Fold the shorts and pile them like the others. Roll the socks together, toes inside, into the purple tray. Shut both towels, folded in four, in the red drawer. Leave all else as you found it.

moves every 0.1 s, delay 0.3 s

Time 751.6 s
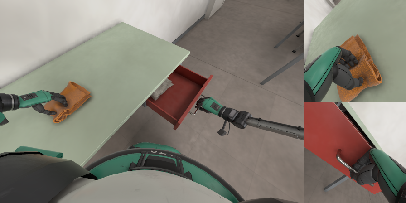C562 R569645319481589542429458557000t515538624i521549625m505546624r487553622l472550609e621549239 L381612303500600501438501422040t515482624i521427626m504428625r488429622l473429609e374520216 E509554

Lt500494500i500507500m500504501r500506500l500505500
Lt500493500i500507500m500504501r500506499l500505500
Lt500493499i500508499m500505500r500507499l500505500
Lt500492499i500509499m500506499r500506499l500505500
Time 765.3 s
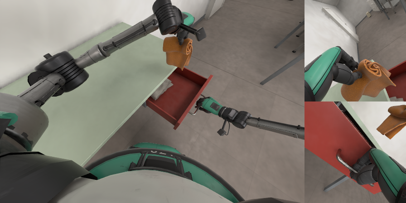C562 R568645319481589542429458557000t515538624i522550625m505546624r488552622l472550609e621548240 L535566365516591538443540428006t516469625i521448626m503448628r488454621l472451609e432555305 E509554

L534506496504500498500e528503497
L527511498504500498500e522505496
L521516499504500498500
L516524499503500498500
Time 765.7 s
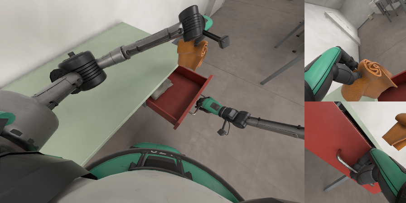C562 R568645319481589542429458557000t515538624i522550625m505546624r488552622l472550609e621548240 L551568364517589542444544430006t516469625i521448626m503448628r488454621l472451609e447555306 E509554

L512528499502500498500
L508526500
L504520500502500499500
L502510500
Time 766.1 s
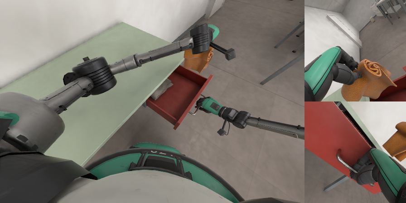C562 R568645319481589542429458557000t515538624i522550625m505546624r488552622l472550609e621548240 L560576364519587546445548432006t516469625i521448626m503448628r488454621l472451609e455558304 E509554

hold
hold
hold
hold
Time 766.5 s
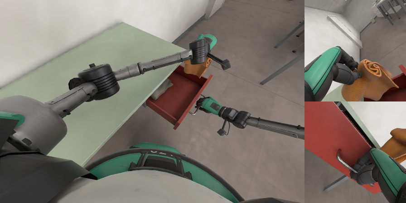C562 R568645319481589542429458557000t515538624i522550625m505546624r488552622l472550609e621548240 L562583364520586547446550433006t516469625i521448626m503448628r488454621l472451609e457563302 E509554

hold
hold
hold
hold
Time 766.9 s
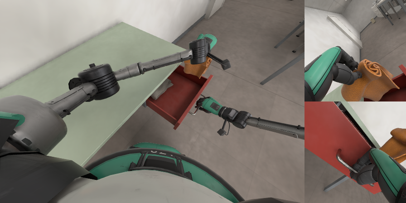C562 R568645319481589542429458557000t515538624i522550625m505546624r488552622l472550609e621548240 L562583364520586547446550433006t516469625i521448626m503448628r488454621l472451609e457563302 E509554

hold
hold
hold
hold
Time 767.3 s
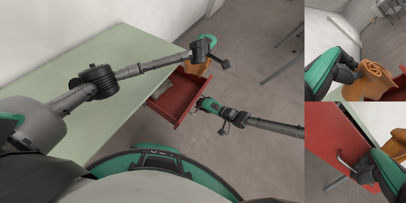C562 R568645319481589542429458557000t515538624i522550625m505546624r488552622l472550609e621548240 L562583364520586547446550433006t516469625i521448626m503448628r488454621l472451609e457562302 E509554

L498504497
L497509495
L496515493
L496518491e494508496
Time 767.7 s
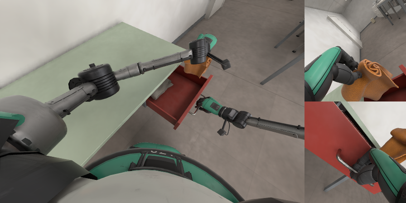C562 R568645319481589542429458557000t515538624i522550625m505546624r488552622l472550609e621548240 L562583364520586547446550433006t516469625i521448626m503448628r488454621l472451609e457562302 E509554

L496521492e494508496
L497523494e496510495
L498525496e498511494
L499524498e500510494
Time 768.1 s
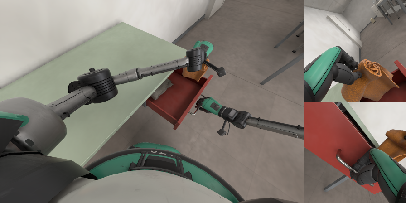C562 R568645319481589542429458557000t515538624i522550625m505546624r488552622l472550609e621548240 L561589361520586547446550433006t516469625i521448626m503448628r488454621l472451609e454566301 E509554

L499524499e501509493
L499524498e501508493
L497523495499500501500
L494521493497500502500
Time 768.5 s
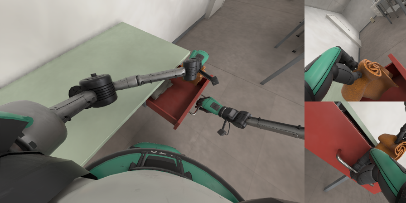C562 R568645319481589542429458557000t515538624i522550625m505546624r488552622l472550609e621548240 L560600360520586547446550433006t516469625i521448626m503448628r488454621l472451609e454569298 E509554

L491519490495500503500
L489515487495500503500
L488512484494500504500
Rt503518493 L486511483494500504500
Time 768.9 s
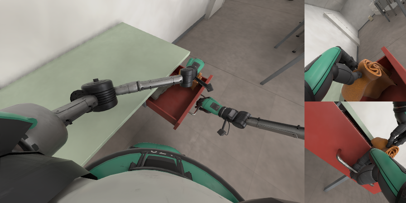C562 R568646320481589542429458557000t515538624i522550625m505546624r488552622l472550609e621548240 L558610357518588545444547431006t516469625i521448626m503448628r488454621l472451609e453573296 E509554

L486511484494500504500
L487512484493500504500
L488512484493500504500e491500501
L488513484494501504500
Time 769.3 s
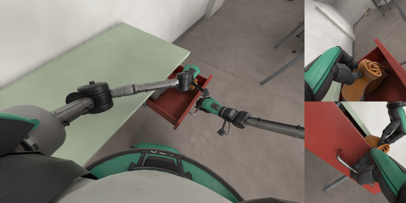C562 R568645320481589542429458557000t516538624i522550625m505546624r488552622l472550609e621548240 L553616351514592537442538428006t516469625i521448626m503448628r488454621l472451609e449575295 E509554

L487513485494501504500
L487514484493500504500
L488514485493500505500
L489514485492500505500
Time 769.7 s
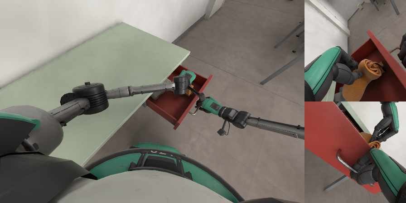C562 R568645319481589542429458557000t516538624i522550625m505546624r488552622l472550609e621548240 L547621344509595529440528425005t516469625i521448626m503449628r488455620l472451609e445575295 E509554

L489514486492500505500
L488514485491500506500
L488514485491500506500r500502499
L489514485490500506500
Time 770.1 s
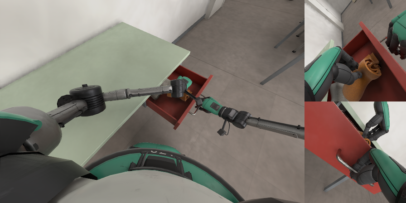C562 R568645320481589542429458557000t516538624i522550625m505546624r488552622l472550609e621548240 L542628337502598519438516423005t516469625i521448626m503449627r488455620l472451609e442577293 E509554

L489514485490500507500
L489513485489500507500r501502499e501497503
L490512487490500507500
L491510490491500506500
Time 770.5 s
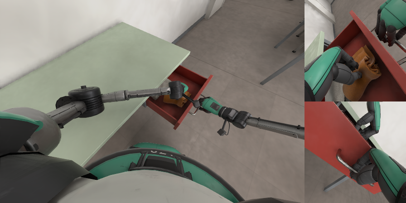C562 R568645319481589542429458557000t516538624i522550625m505546624r488552622l472550609e621548240 L537633331495600508438503422005t516469625i521449626m503449627r488456620l472451609e440578293 E509554

L494508492492500506500r500501499
L496505495494500504500
L498502498497500503500
hold
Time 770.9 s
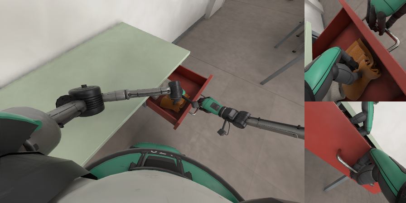C562 R568645319481589542429458557000t516538624i522550625m505546624r488552622l472550609e621548240 L532639325485599493438485423004t516469625i521449626m503449627r489456620l472451609e441577293 E509554

hold
L500500500499500500500
hold
hold
L500500499t505452475m502516491l500499500
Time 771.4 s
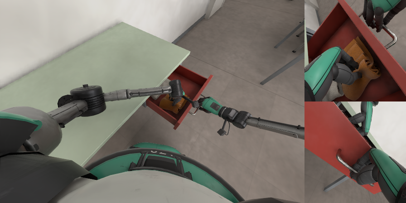C562 R568645319481589542429458557000t516538624i522550625m505546624r488552622l472550609e621548240 L532640324482598489439480424004t516469625i521449626m503450627r489456619l472451609e442577293 E509554

L499500499501500500500t502464485i498513494m501505496r499491502l498492501
L499500499501500499500t499494497i500489500m500484500r499479503l497480502
L499501499t498518499i500470500m500469500r498463502l500468500
Lt499526500m501475499r500472500
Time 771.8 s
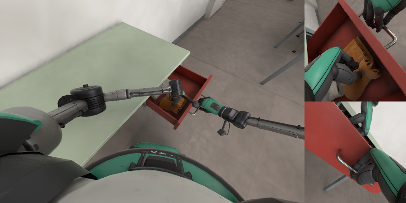C562 R568645319481589542429458557000t516538624i522550625m505546624r488552622l472550609e621548240 L532640324482598488439479424005t517469625i521449626m504449627r488456620l472450609e442577293 E509554

Lt500525499i500479497m501484497l502486498
L499500499501500499500t500509499i500493498m500494498r501494499l501494499
Lt500500499i500498500
L499501499501500499500t500497500i500501501
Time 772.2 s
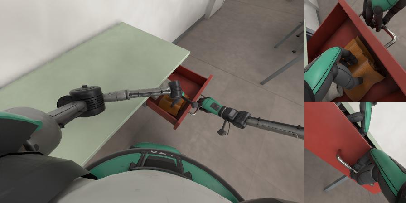C562 R568645319481589542429458557000t516538624i522550625m505546624r488552622l472550609e621548240 L531640323483598489438481424051t515487625i521421626m504420627r487420622l472419610e441577293 E509554

hold
L499501499m500501500
L499500499501499499500
hold
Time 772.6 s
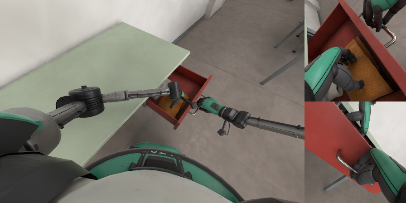C562 R568645319481589542429458557000t516538624i522550625m505546624r488552622l472550609e621548240 L531641323484598490438482423058t515490624i521417625m504417625r488416621l472415609e440578293 E509554

L499501500500500499500
L499501499500500499500
L499501499501500499500
hold
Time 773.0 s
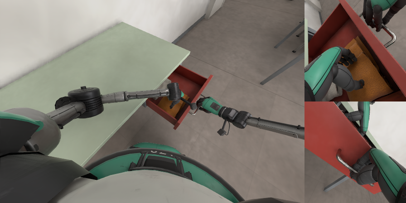C562 R568645319481589542429458557000t516538624i522550625m505546624r488552622l472550609e621548240 L531641323485598491439484423057t515489624i521417625m504417625r488416621l472415609e440578292 E509554

L500501499
L500501499500500499500
hold
Rt504518494i499494498 L499500500501500499500
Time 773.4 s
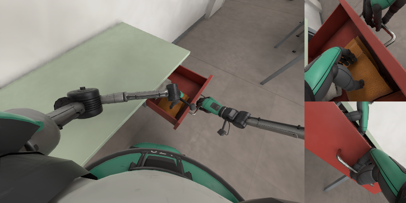C562 R568645319481589542429458557000t516538624i522550625m505546624r488552622l472550609e621548240 L531641323486599492438485423057t515489624i521417625m504417625r488416621l472415609e439578292 E509554

hold
hold
hold
L500494500
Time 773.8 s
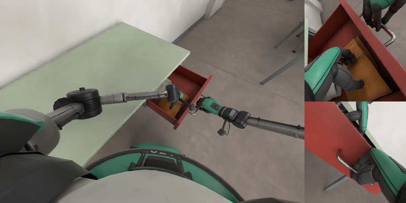C562 R569645319481589542429458557000t516539624i522550625m505546624r488553623l472550609e621548240 L531642323487599493438486423057t515489624i521417625m504417625r488416621l472415609e438579291 E509554

L499487500501500498500
L499480500502500497500
L499475500503500496500
L500471500503500496500
L500470501502500496500
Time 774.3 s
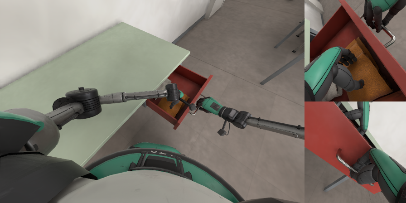C562 R568645319481589542429458557000t516539624i522550626m505547624r488553623l472550609e621548240 L531639323489599493438488423057t515489624i521417625m504417625r488416621l472415609e437578292 E509554

L501470503502500497500e495491507
L502470504502500497500e497490508
L502473505501500497500
L502477505501500497500
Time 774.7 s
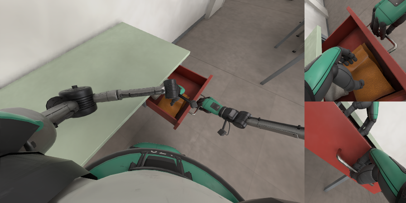C562 R569645319481589542429458557000t516539624i522550626m505547624r488553623l472550609e621548240 L531630323493600497438494422057t515489624i521417625m504417625r488416621l472415609e433577293 E509554

L501482504
L501487503500500499500
L501492502500500499500
hold
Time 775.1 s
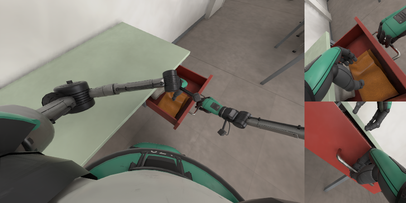C562 R569645319481589542429458557000t516539624i522550626m505547624r488553623l472550609e621548240 L532617325499600500437499422057t515489624i521417625m504417625r488416621l472415609e432573295 E509554

Rt503517493i499493497m500497498r500498499
hold
L499499500
R498499501t503516494i499494498 L498494499
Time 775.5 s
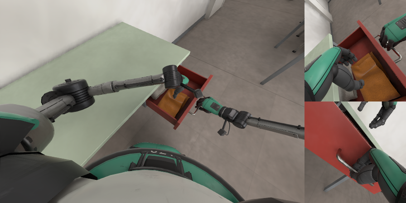C562 R569645319481589542429458557000t516539624i522550626m505547624r488553623l472550609e621548240 L532613326500600500437500422057t515489624i521417625m504417625r488416621l472415609e432572296 E509554

R496499502 L497487499
R494499504 L496479500
R493499505i499492497 L493474500
R492498506l501500500 L491473500
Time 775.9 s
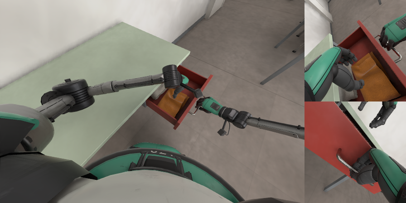C562 R568645319481589542429458556000t516540624i522550625m504546624r487553623l472550609e621548240 L532612325500600500437500422057t515489624i521417625m504417625r488416621l472415609e431572296 E509554

R491498507 L489473501
R489499508 L488477501e491488505
R488499508 L486480502
R488498509 L483482504
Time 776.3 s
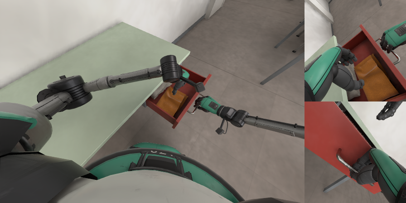C562 R566645321481589542429458557000t516540624i522550626m504546624r487553622l473550609e621549241 L529602325500600500437500422057t515489624i521417625m504417625r488416621l472415609e430569298 E509554

R487499510 L481484505
R485499511 L478485506
R484498512 L475486508
R483499512 L473487509
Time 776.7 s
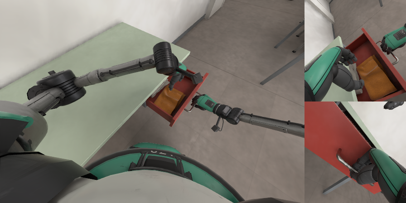C562 R562646324481589542429458557000t516540624i522550626m504546624r487553622l473550609e619551244 L524594326500600500437500422057t515489624i521417625m504417625r488416621l472415609e425565299 E509554

R482499513 L472488510
R482499513 L470490510
R483499513 L470491510
R483499513 L470492509
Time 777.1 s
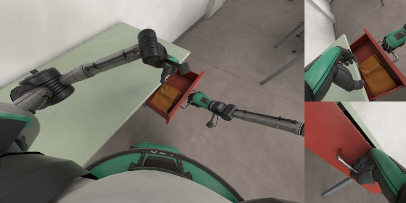C562 R556646329481589542429458557000t516540624i522550626m504546624r487553622l473550609e617554247 L514588329500600500437500422057t515489624i521417625m504417625r488416621l472415609e416562297 E509554

R483499512 L471494509
R483499512 L471496508
R484499512 L472496507
R484499511t502516494 L472496506e478488487
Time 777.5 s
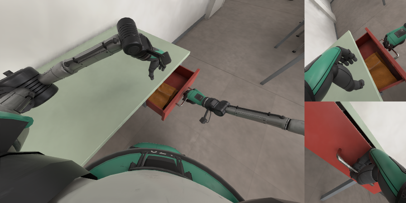C562 R550646335481589542429458557000t516540624i522550626m504546624r487553622l473550609e614558251 L502584334500600500437500422057t515489624i521417625m504417625r488416621l472415609e406559294 E509554

R484499511 L472497506
R484498511 L472497506
R484498511 L472497505
R484499511 L471498505
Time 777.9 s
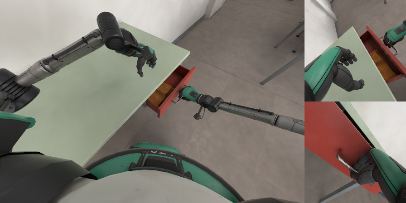C562 R544646339481589542429458557000t516540624i522550626m504546624r487553622l473550609e611561254 L490583337500600500437500422057t515489624i521417625m504417625r488416621l472415609e397555288 E509554

R484498511 L470498505
R484498511 L470498505
R485499511 L470498504
R485499510 L473498503
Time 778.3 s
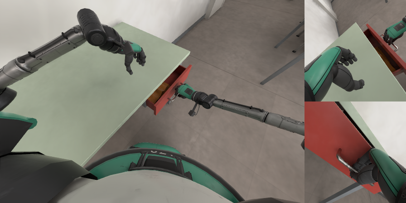C562 R538646344481589542429458557000t516540624i522550626m504546624r487553622l473550609e607565256 L478581339500600500437500422057t515489624i521417625m504417625r488416621l472415609e389550281 E509554

R487498509 L476499503
R490498507 L481500502
R492498505 L486499502
hold
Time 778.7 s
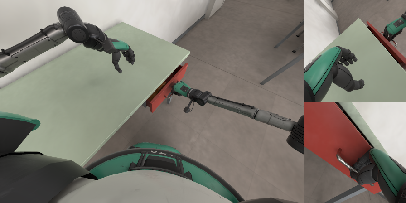C562 R532646348481589542429458557000t516540624i522550626m504546624r487553622l473550609e603568259 L466581341500600500437500422057t515489624i521417625m504417625r488416621l472415609e382545274 E509554

R497499501 L498500500
L500500499
hold
hold
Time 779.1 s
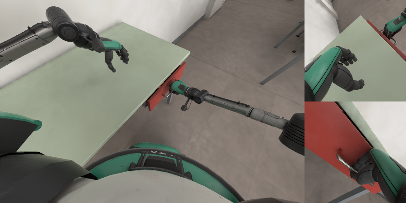C562 R530646351481589542429458557000t516540624i522550626m504546624r487553622l473550609e600569261 L460581342500600500437500422057t515489624i521417625m504417625r488416621l472415609e379542270 E509554

hold
R497498501
R496498502
R494498503
R493499504
R493499504
R493498504
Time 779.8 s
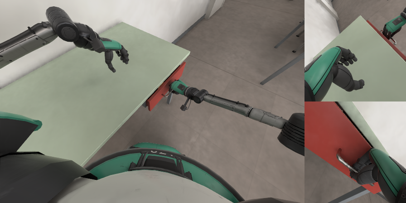C562 R529646351481589542429458557000t516540624i522550626m504546624r487553622l473550609e600569261 L460581342500600500437500422057t515489624i521417625m504417625r488416621l472415609e379542270 E509554

R492498504
R493499504
R495499503
R497499501
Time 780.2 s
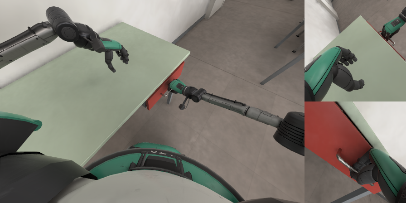C562 R527646353481589542429458557000t516540624i522550626m504546624r487553622l473550609e598570262 L460581342500600500437500422057t515489624i521417625m504417625r488416621l472415609e379542270 E509554

R499498500500500500500
hold
hold
R499499499
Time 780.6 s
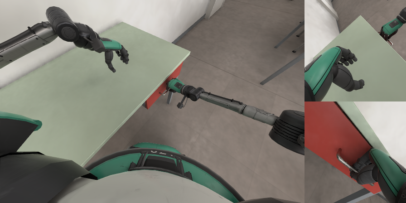C562 R525646354481589542429458557000t516540624i522550626m504547624r487553623l473550609e596570264 L460581342500600500437500422057t515489624i521417625m504417625r488416621l472415609e379542270 E509554

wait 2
R498498500
R497498501
R496498502
R496498502
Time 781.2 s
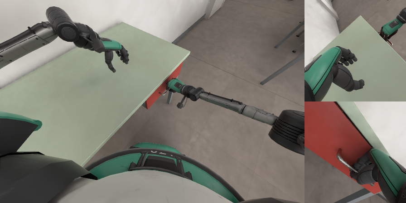C562 R525646354481589542429458557000t516540624i522550626m504547624r487553623l473550609e596570264 L460581342500600500437500422057t515489624i521417625m504417625r488416621l472415609e379542270 E509554

Rm500499499l501500500
L499500500
Rm500499500
hold
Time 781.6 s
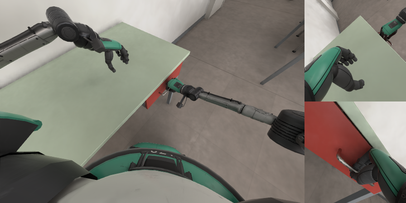C562 R524646355481589542429458557000t515539624i522549625m504546624r487552622l473550609e595571264 L460581342499600500437500422057t515489624i521417625m504417625r488416621l472415609e379542270 E509554

Rt502512496i499495498r500499500
Rt501504499i500498500m500500499r500499500
Rt500499500i500501500m500501499r500501500l500501500
Ri500502501m500502500r500502500l500502500
Rt500501499i500503500m500503500r500503500l500503500
Rt501501499i501507502m500504501r500503500l500503500
Rt501498499i501512502m500510501r500507500l500506500
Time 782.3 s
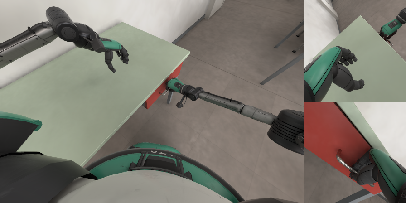C562 R524645355481589542429458557000t515536625i521549625m504546623r487552622l474550609e595571264 L460581342500600500437500422057t515489624i521417625m504417625r488416621l472415609e379542270 E509554

R499500500t500490499i500513499m500519502r500511500l499509500
Rt500485499i500518500m500527502r501509499l499516501
Rt500490500i500514499m500527502r500510499
Rt500498501i500509500m500527502l500509500 L499500500500499499500
